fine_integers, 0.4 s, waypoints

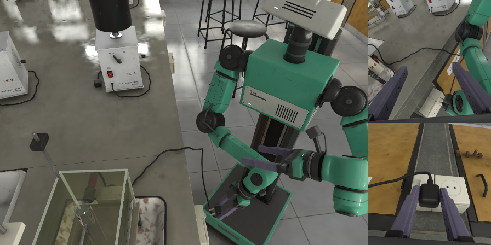R 417 0 759, 37 -36 -86, 70 71 0, 35. L 387 56 1101, 0 -90 -43, -95 13 -27, 80. Camera 868 176 1665, -57 -43 -70, -61 79 1
41726,49,75890,10014,24327,-2724,3486,38717,5626,110060,13222,-17951,11342,8000

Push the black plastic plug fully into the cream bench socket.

45399,3334,70862,10157,24304,-2755,2492,38751,5742,110051,13218,-17959,11345,8000
